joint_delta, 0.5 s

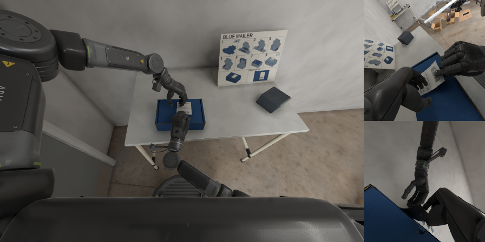R joints 5 1 -57 96 78 70 -98, 432 -2 107, 89 -29 -34, 36 1 93, 0, tips 17 42 124, 17 52 125, 6 45 62, -10 43 56, -22 42 51. L joints 108 18 -129 82 -37 39 129, 489 29 113, -8 10 -99, -11 99 11, 30, tips 14 -24 125, 21 -69 125, 4 -69 125, -13 -70 121, -28 -71 110. Torso joints 290. Base. Head 0 55. Camera 84 0 587, 54 0 -84, 0 -100 0

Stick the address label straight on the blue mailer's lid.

R500500500501501499499500t502506498i502492497m500500500r500500500l500500500 L468470496480495472504501i500500500m500501500r500500500l500500500 B500500500
